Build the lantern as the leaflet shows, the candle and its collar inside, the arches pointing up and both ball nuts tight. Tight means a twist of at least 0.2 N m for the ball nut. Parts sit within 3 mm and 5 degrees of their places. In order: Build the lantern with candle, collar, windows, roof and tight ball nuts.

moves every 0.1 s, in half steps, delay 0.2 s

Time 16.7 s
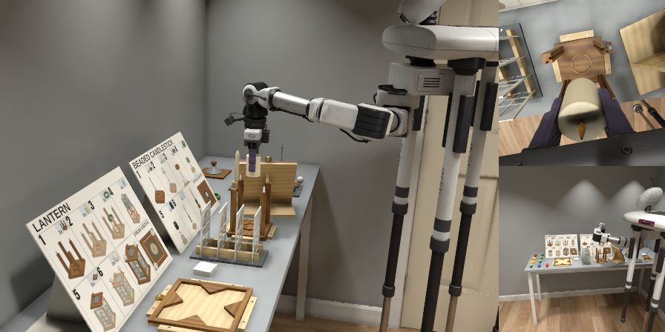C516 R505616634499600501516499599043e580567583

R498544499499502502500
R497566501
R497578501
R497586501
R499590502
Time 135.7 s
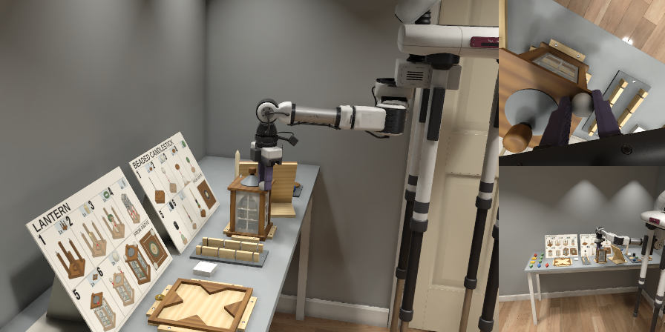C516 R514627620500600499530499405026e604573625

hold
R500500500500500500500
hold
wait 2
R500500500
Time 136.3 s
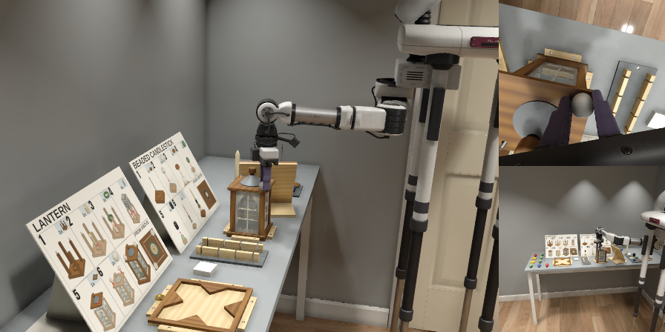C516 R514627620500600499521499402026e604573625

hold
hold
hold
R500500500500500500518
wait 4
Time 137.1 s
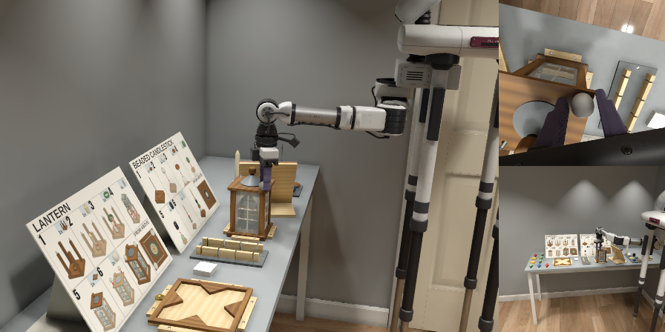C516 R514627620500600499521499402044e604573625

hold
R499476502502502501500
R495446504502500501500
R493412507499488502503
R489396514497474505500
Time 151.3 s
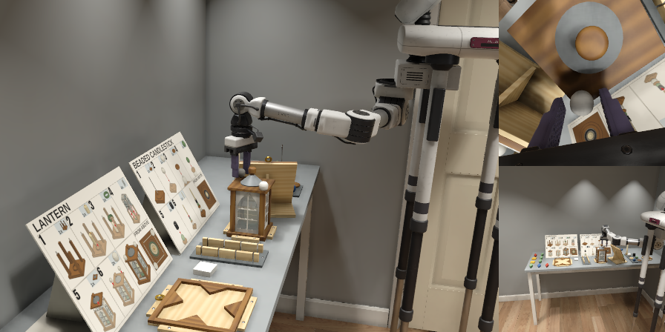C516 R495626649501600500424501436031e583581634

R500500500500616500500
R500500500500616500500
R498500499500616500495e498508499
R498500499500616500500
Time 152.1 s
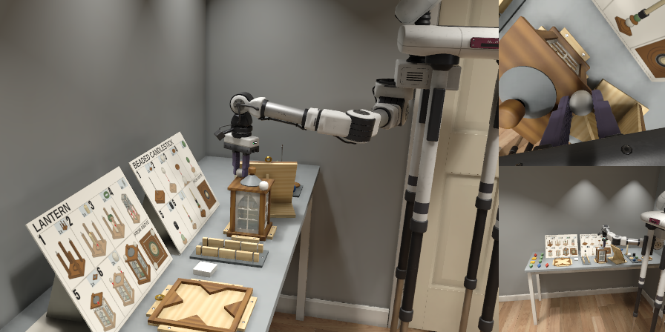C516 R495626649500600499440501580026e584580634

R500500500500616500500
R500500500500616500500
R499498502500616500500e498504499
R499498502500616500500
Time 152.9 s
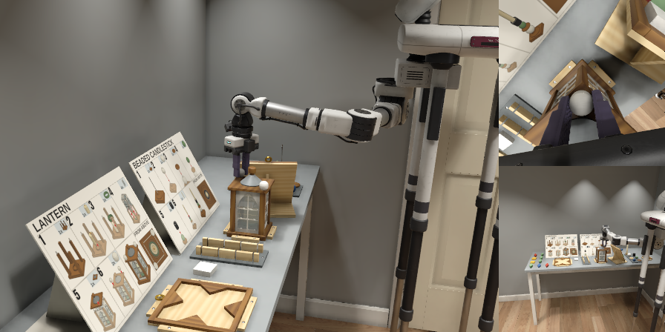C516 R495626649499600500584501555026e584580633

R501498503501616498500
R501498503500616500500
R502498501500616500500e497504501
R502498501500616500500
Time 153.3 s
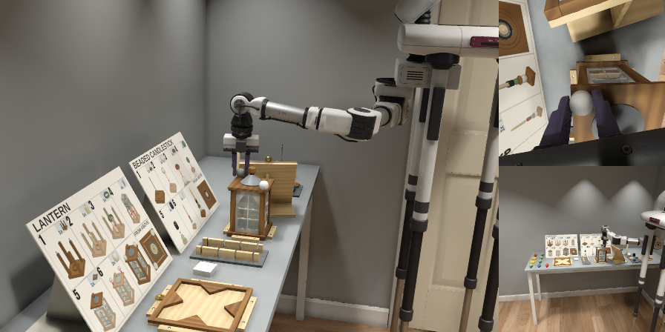C516 R495626649499600500597501476026e584579633

R502500501500616500500
R502500501500616500500
R502500501501616498500
R502500501501610498500
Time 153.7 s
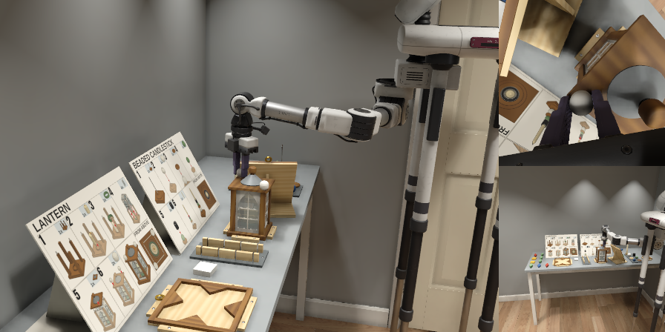C516 R495626649499600500549501413026e584579633

R502500501501572498500
R502500501500530500500
hold
hold
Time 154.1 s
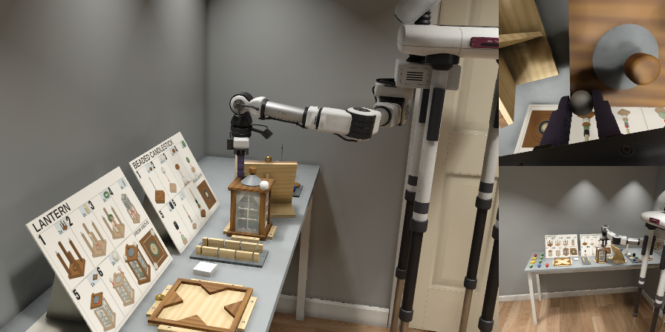C516 R495626649500600501499501400026e584579634

R503500499501498498510
hold
hold
R502500501
R500500500500492500500
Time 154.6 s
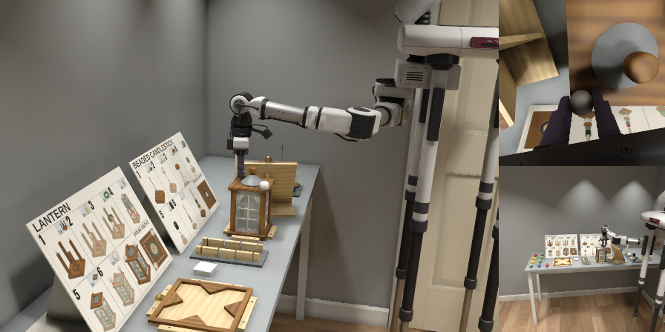C516 R495626649500600501499501400035e584579634

R498500499500454500500
R498500499500412500500
R500500500500386500500
R500500500500382500500e501508498
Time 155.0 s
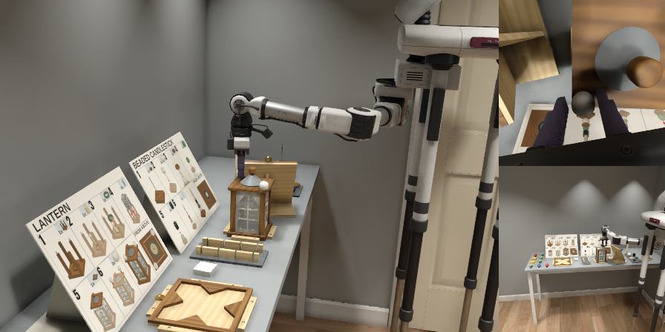C516 R495626649500600501519501402036e584578634

R500500500500382500500
R500500500500382500500
R500502500498382499500
R500500500500382500500
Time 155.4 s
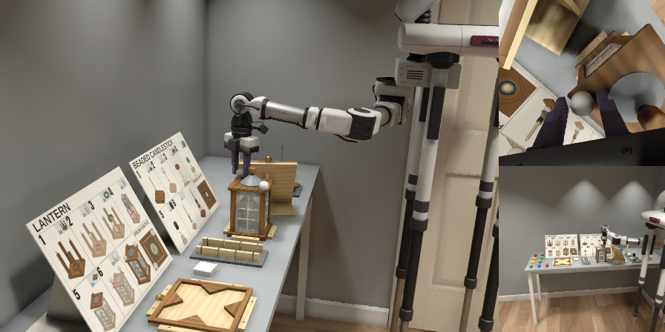C516 R495626650500600501585501448036e584579633

R500500500500382500500
R501500498499382502500
R500500500500382500500
R500500500500382500500e497510501
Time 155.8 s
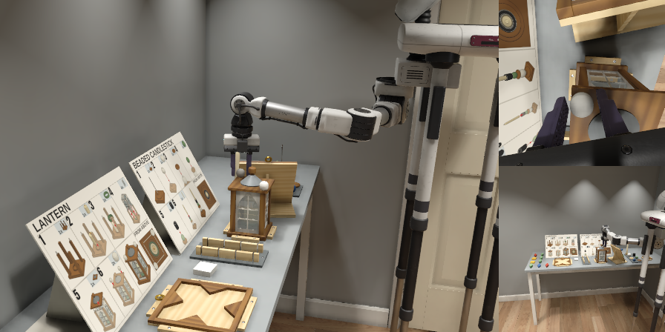C516 R495626649500600500596500528036e584579633

R500500500500382500500
R500500500500382500500
R500498500500382500500
R500500500500382500500
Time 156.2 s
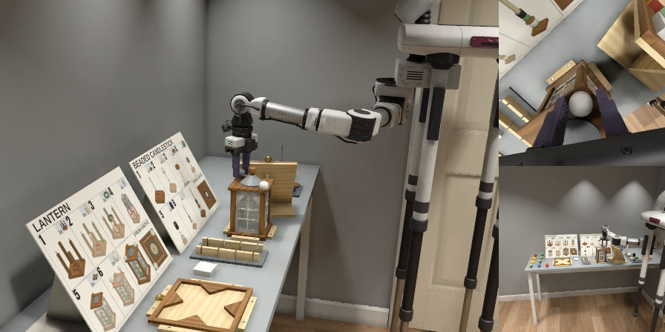C516 R495626649500600500544501590036e584580634

R500500500500382500500
R500500500500382500500
R500500500500382500500
R500500500498382499500
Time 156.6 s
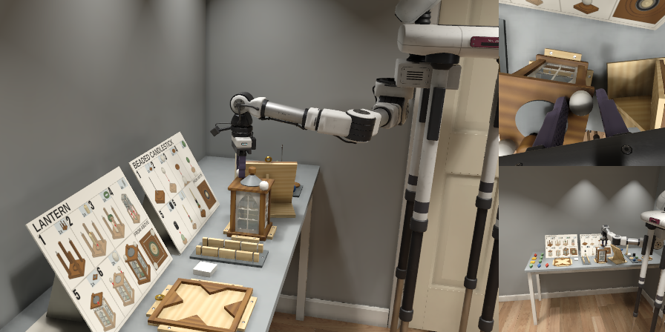C516 R495626649500600500464500593036e584580634

R500500500498382499500e497508501
R500500500500382500500
R500500500500382500500
R500498500500382500500
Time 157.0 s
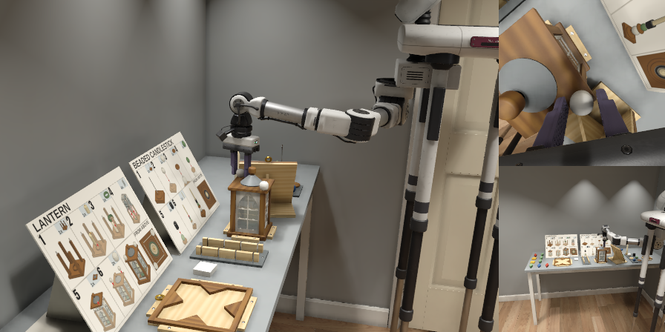C516 R495626649501600500407501536036e583581634

R502500501500382500500
R500500500500382500500
R500500500500382500500
R499500502500396500487e499512502
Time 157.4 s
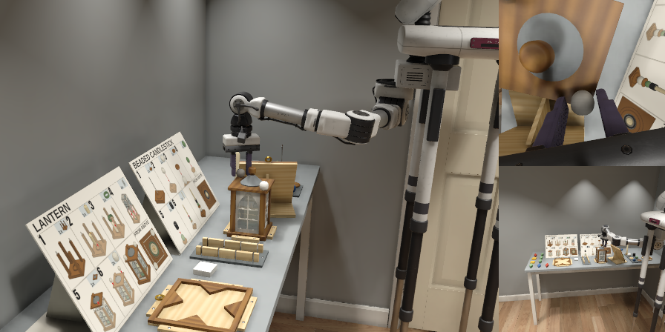C516 R495626649501600501411501455036e583582634

R500500500500474500500
R500502500500560500500
R501502498498608499500
R502500501500618500500
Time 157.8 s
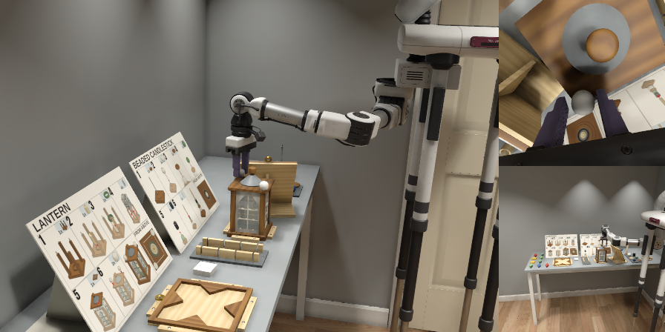C516 R495626649500600501437501423029e583583634

R502500501500620500500
R502500501500620500495
R500502500500620500500
R500502500500620500500
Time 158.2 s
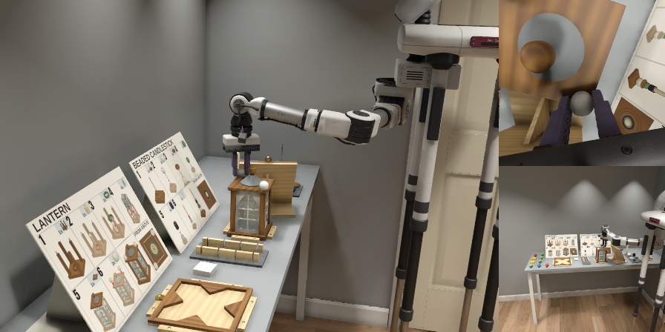C516 R495626649501600500400501493027e583581634

R502500501500620500500
R502500501500618500500e502502497
R502502501501618498500
R502502501501618498500
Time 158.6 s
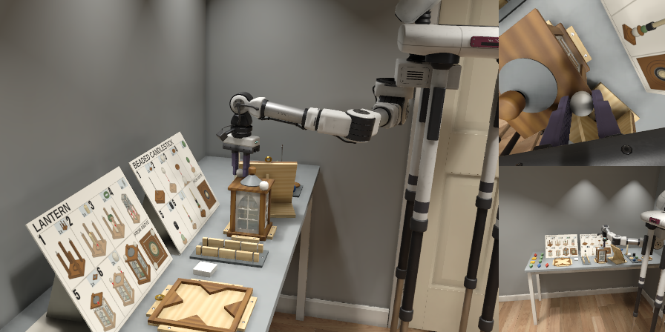C516 R495626649500600499428501570027e584580634

R502502501500618500500
R502502501500618500500
R502502501501618498500
R502502501501620498500
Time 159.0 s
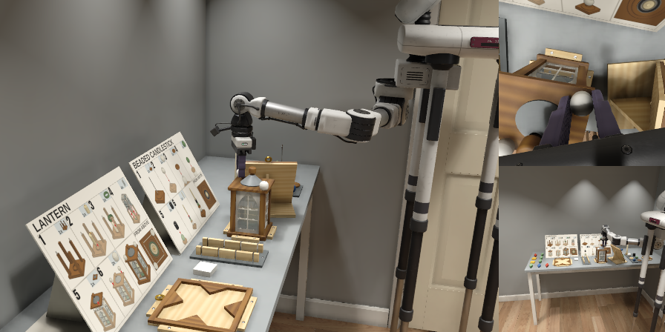C516 R495626649499600499503501600027e584580633

R502502501500620500500
R502502501500618500500e498506499
R500502500498618499500
R500502500498618499500
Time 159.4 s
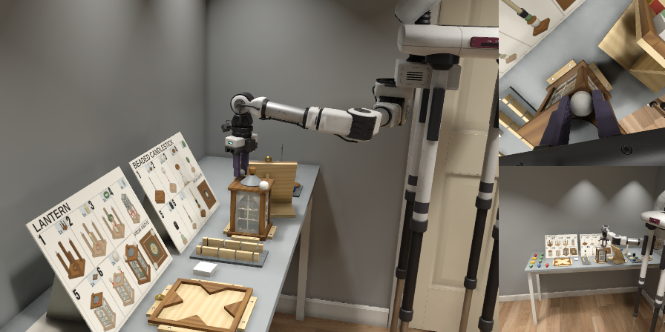C516 R495626649499600500576501565027e584580633

R502502501501618498500
R502502501501618498500
R502502501501618498500
R500502500500620500500
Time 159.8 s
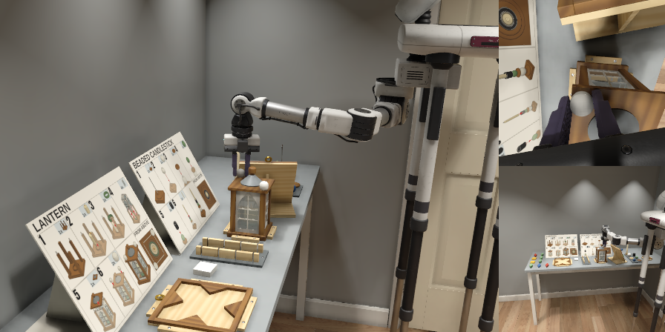C516 R495626649499600500599501488027e584579633

R500502500500620500500
R500502500500618500500e497506501
R502502501498618499500
R502502501500610500500
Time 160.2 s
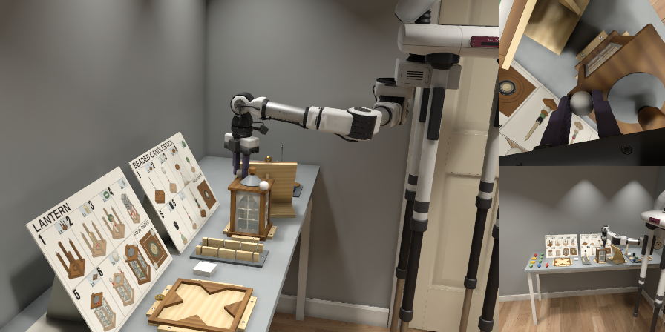C516 R495626649499600501557501418027e584579633

R500502500500572500500
R500502500500530500500
hold
hold
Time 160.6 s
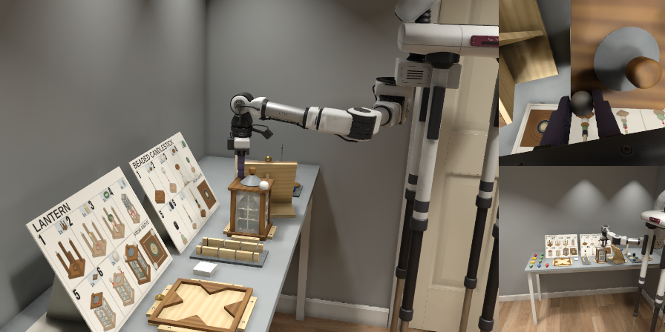C516 R495626649500600501499501400027e584579633

R501502503500500500510
R501502503500500500509
hold
R500502500
hold
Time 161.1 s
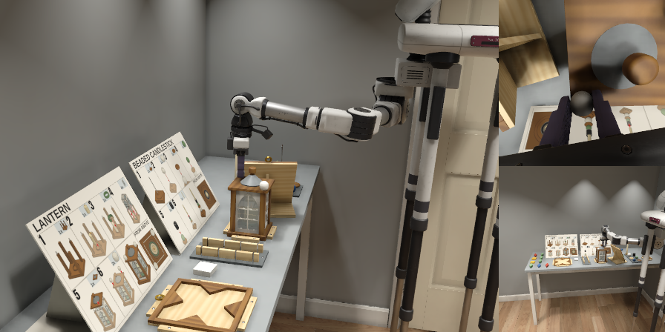C516 R495626649500600501497501400027e584579633

hold
R500498500500490500500
R500498500500452500500
R500500500500412500500
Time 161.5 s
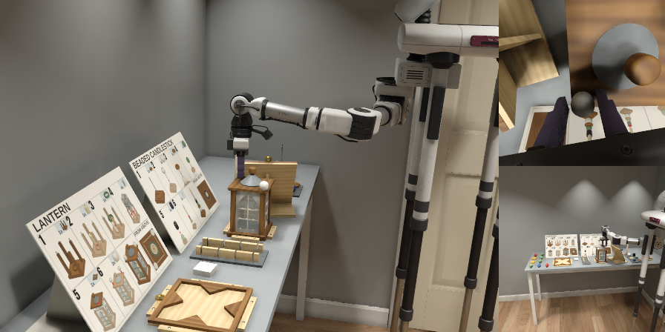C516 R495627649500600501498501400036e584579633

R500500500500388500500
R500500500500382500500
R500500500500382500500e500506500
R500500500500382500500
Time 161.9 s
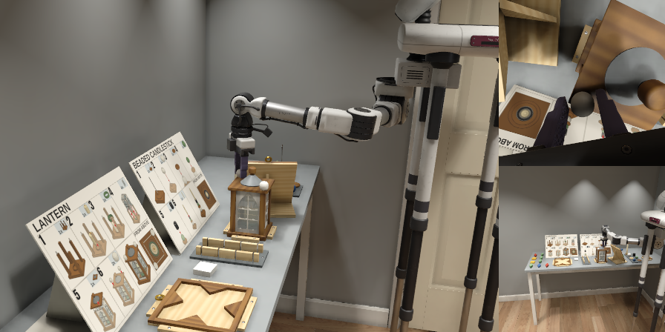C516 R495626649499600500556501417036e584579633

R499500502500382500500
R500498500500382500500
R500500500500382500500
R500500500500382500500
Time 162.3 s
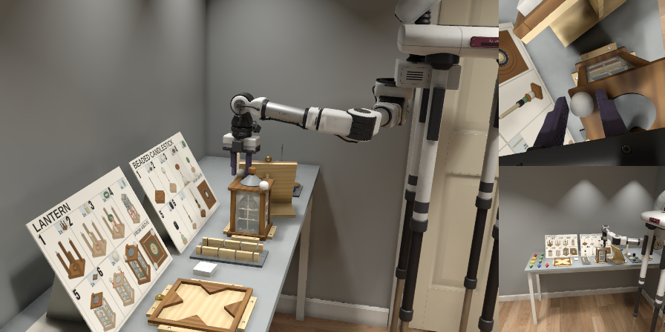C516 R495626650499600500599501485036e584579633

R500500500500382500500
R500500500500380500500e503510499
R500500500499380502500
R500502500499382502500
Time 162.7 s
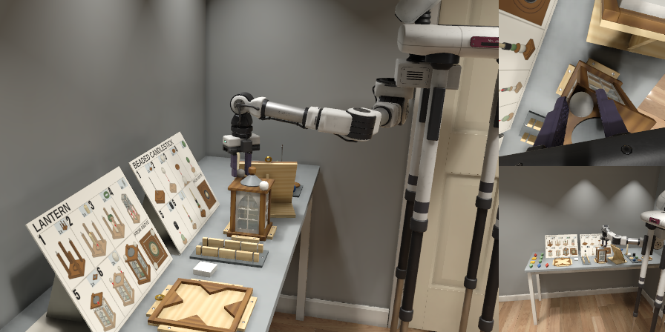C516 R495626649500600500577500563036e584579634

R500500500500382500500
R500500500500382500500
R499500502500382500500
R500500500500382500500
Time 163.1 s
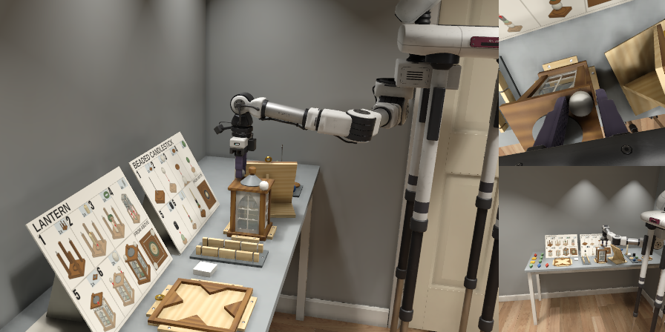C516 R495627649500600499505500600036e584580634

R500500500500382500500
R500500500500382500500e500508500
R502500501500382500500
R502500501500382500500
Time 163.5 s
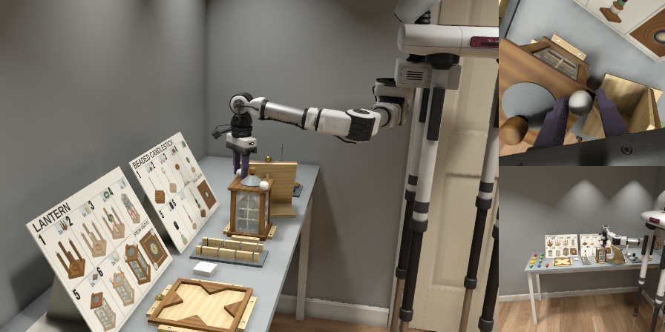C516 R495627650501600500430501571036e583581634

R500498500498382499500
R500500500498382499500
R500502500500382500500
R500502500499382502500
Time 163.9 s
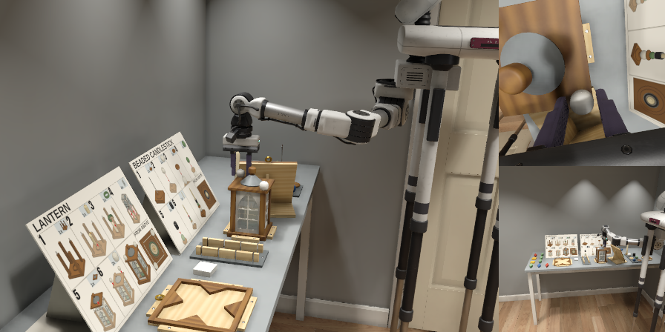C516 R495626650501600500400501496036e583581634

R500500500500382500500
R500498500500396500487
R500500500500474500500
R500500500500560500500
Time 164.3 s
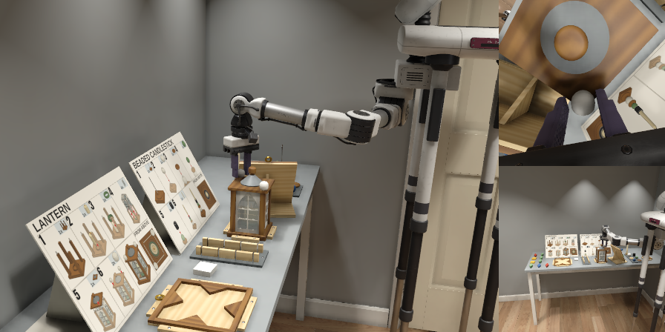C516 R495627650500600501435501424036e584581634

R500500500500608500500
R500500500500616500500
R502500501500618500500
R501500503500618500500
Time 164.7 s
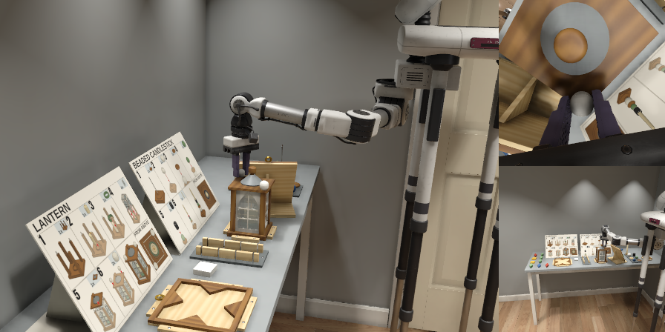C516 R495627649500600500411501454027e584580634

R501500503500620500495
R500500500500620500500
R500500500500618500500e498510499
R500500500500618500500
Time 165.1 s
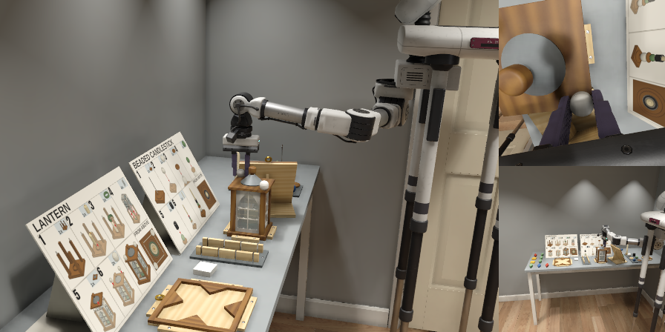C516 R495627650501600499406501535027e584579634

R501500503500618500500
R501500503501618498500
R501500503501618498500
R499500502503620499500
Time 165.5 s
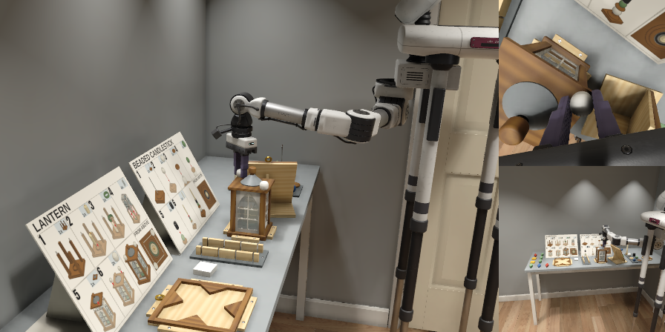C516 R495627649500600499462501593027e584580634

R500502500502620501500
R499502502502618501500
R501502503500618500500
R501502503501618498500e500506500
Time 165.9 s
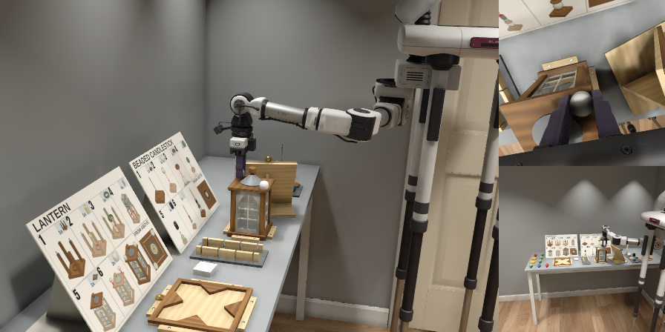C516 R495627649499600499543501590027e584579633

R501502503501618498500
R500502500501618498500
R500502500500620500500
R500502500500620500500
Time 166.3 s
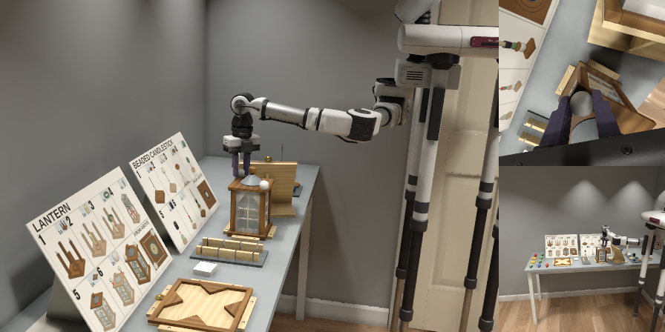C516 R495627650499600500596501529027e584580633

R501502503500618500500
R501502503500618500500
R501502503500618500500
R500502500500618500500e500506500
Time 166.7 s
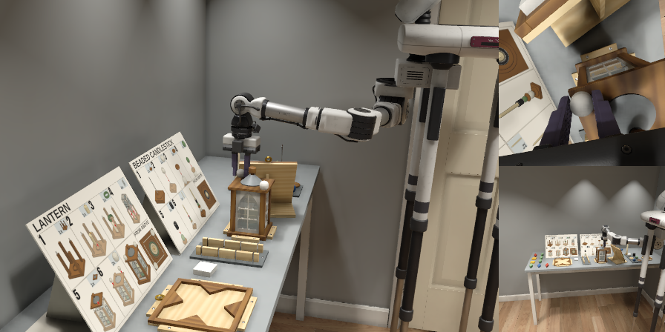C516 R495627650500600500586500449027e584579633

R500502500500618500500
R500502500501612498500
R501502503501574498500
hold
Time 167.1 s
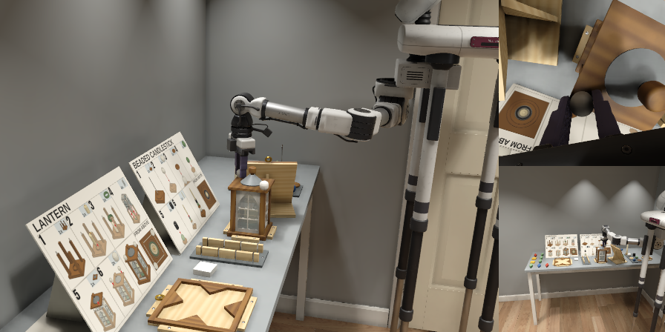C516 R495627650500600500520500402026e584579633

hold
hold
R500502500502500501510
hold
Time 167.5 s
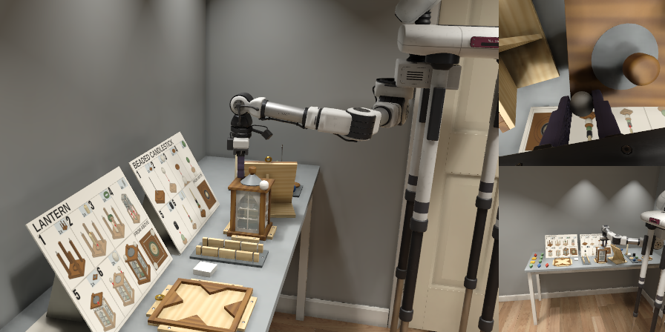C516 R495627650500600500498500400026e584579634

hold
hold
hold
R500498500
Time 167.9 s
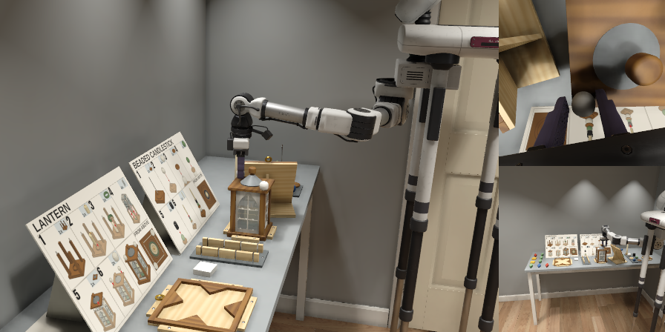C516 R495627650500600501497501400036e584579633

R500498500500488500500
R500500500500448500500
R500500500500408500500
R500500500500386500500
R498500499500382500500e497506501
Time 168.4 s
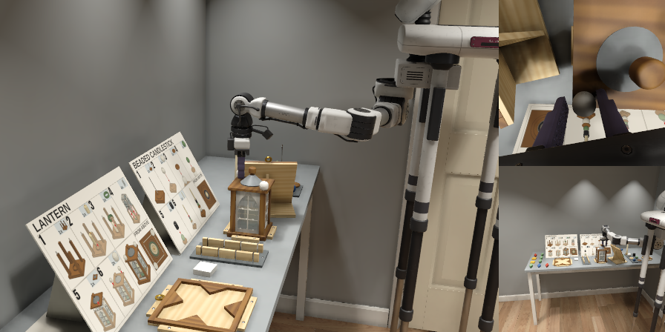C516 R495627650500600501520501402036e584579633

R498500499500382500500
R500500500500382500500
R501500498500382500500
R501500498500382500500
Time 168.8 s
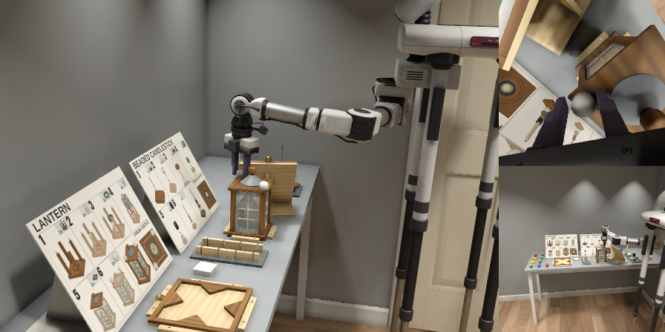C516 R495627650499600501586501448036e584580633

R500500500500382500500
R500500500500382500500
R500500500500382500500
R500500500500382500500e497508501
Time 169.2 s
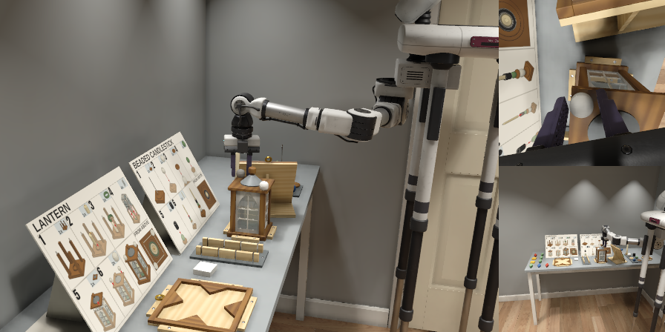C516 R495627650499600500596501529036e584579633

R500500500500382500500
R500500500500382500500
R500500500500382500500
R500500500500382500500
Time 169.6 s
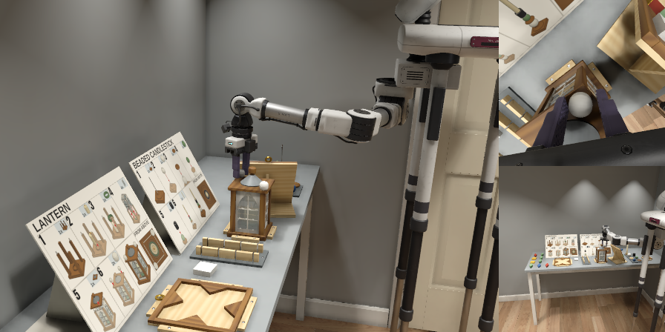C516 R495627650500600500543500590036e584580634

R500500500500382500500
R500500500500382500500
R500500500500382500500e497506501
R500500500498382499500
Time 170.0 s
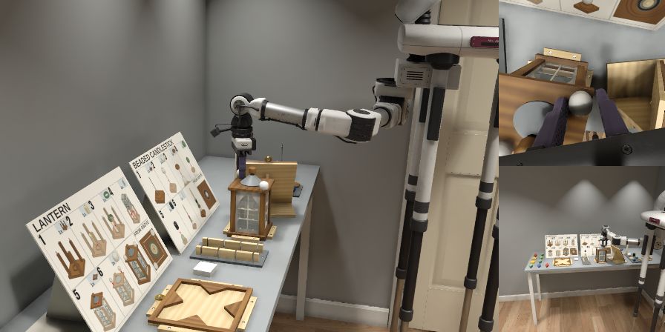C516 R495627650500600500463500593036e584580634

R500500500498382499500
R500498500499382502500
R501500498499380502500
R501500498500380500500
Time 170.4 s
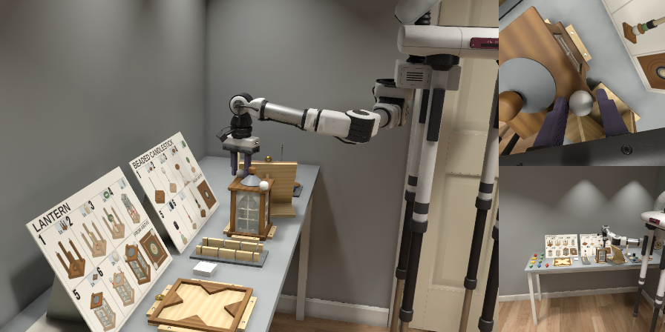C516 R495627650501600500406501535036e584581634

R500502500501382498500
R499500502500382500500
R500500500500382500500
R500500500500404500484
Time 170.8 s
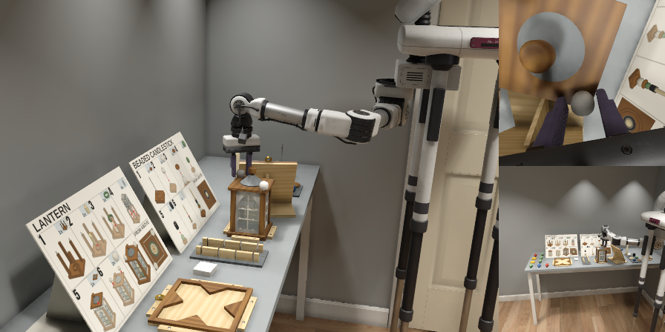C516 R495627649501600500411501454036e584581634

R500500500500484500500
R500500500500566500500
R500500500500610500500
R500500500500618500500
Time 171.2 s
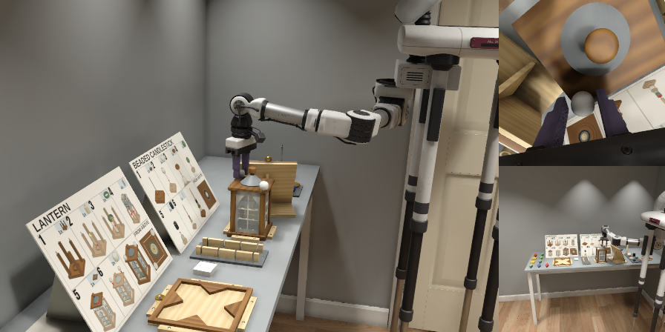C516 R495627649500600500435501424036e584581634

R500500500500618500500
R500500500500618500500
R500500500500618500493
R502500501500620500500e499512497
